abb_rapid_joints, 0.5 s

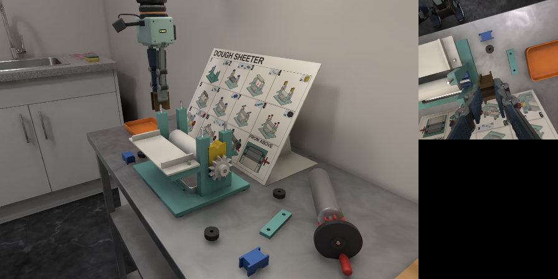R joints -32 36 5 88 -3 56 37, 476 317 983, -1 -1 -100, -1 100 -1, 22. Torso joints 387. Base. Camera 186 -389 1171, 49 78 -40, 84 -54 -2
MoveAbsJ [-32.3,36.4,4.5,87.8,-3.3,56.4,37.1], vmax, fine, tool0;
g_MoveTo 22.2;
Set_torso [387.2];
Set_base [0.0,0.0,0.0];

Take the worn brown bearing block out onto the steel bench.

MoveAbsJ [-34.5,48.1,3.7,87.9,-4.1,44.1,39.2], vmax, fine, tool0;
g_MoveTo 0.4;
Set_base [-0.1,0.1,0.0];
